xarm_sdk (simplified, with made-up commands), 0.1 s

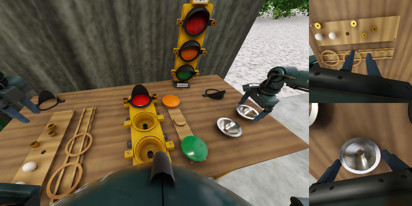R 509 -475 895, 0 0 -100, 100 5 0, 110. L 319 449 1026, 0 0 -100, 100 -4 0, 30. Base. Head 3 44. Camera 111 4 1307, 72 4 -69, 5 -100 0
right.set_servo_cartesian([508.5, -474.6, 894.7, -179.9, -0.1, 93.0])
right.set_gripper_position(850)
left.set_servo_cartesian([319.5, 448.8, 1025.7, -180.0, 0.2, 87.9])
left.set_gripper_position(235)
base.move(0.0, 0.0, 0.0)
head.move(3.0, 43.9)

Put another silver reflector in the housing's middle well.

right.set_servo_cartesian([508.4, -474.7, 894.8, -179.9, -0.1, 92.9])
right.set_gripper_position(827)
base.move(-0.1, 0.0, 0.0)
